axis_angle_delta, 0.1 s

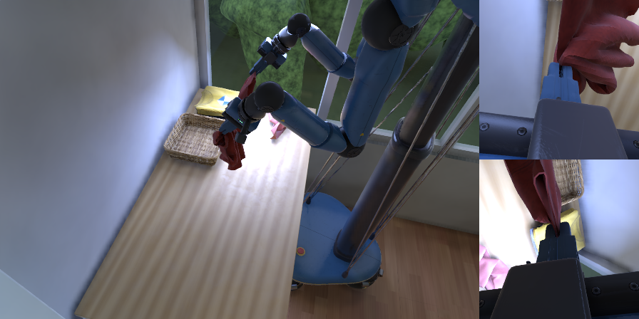R 465 34 370, 53 28 -80, 80 15 58, 4. L 413 343 369, 60 -7 -80, -80 -14 -59, 3. Base. Camera 62 964 1036, 29 -60 -75, -89 -46 3

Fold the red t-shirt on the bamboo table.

right position: 0.0 0.0 0.0; rotation: -0.35 -0.50 -0.80 0.1; gripper: 0.0
left position: 0.0 0.0 0.1; rotation: 0.57 -0.51 0.64 0.2; gripper: 0.2
base: 0.0 0.0 0.0
